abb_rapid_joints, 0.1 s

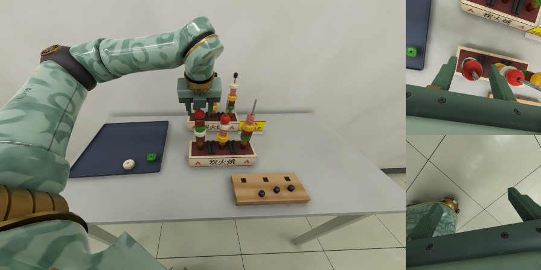R joints 19 63 -43 94 77 -72 44, 368 -434 597, 0 0 -100, 0 -100 0, 110. L joints 120 48 -88 117 -142 127 53, 510 242 1038, 34 21 -92, 53 -85 0, 54. Torso joints 237. Base. Head 30 42. Camera 183 41 1277, 64 37 -67, 50 -87 0
T_ROB_R: MoveAbsJ [18.9,63.4,-42.5,93.7,76.6,-71.5,44.1], vmax, fine, tool0;
T_ROB_R: g_MoveTo 110.0;
T_ROB_L: MoveAbsJ [119.6,48.2,-88.4,116.9,-142.0,127.4,52.8], vmax, fine, tool0;
T_ROB_L: g_MoveTo 53.8;
Set_torso [236.8];
Set_base [0.0,0.0,0.0];
Set_head [29.9,41.9];

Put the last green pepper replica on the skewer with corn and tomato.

T_ROB_R: MoveAbsJ [18.8,63.4,-42.5,93.7,76.6,-71.5,44.1], vmax, fine, tool0;
T_ROB_L: MoveAbsJ [120.6,47.6,-87.8,118.9,-141.4,129.3,54.2], vmax, fine, tool0;
Set_base [0.0,-0.1,0.0];
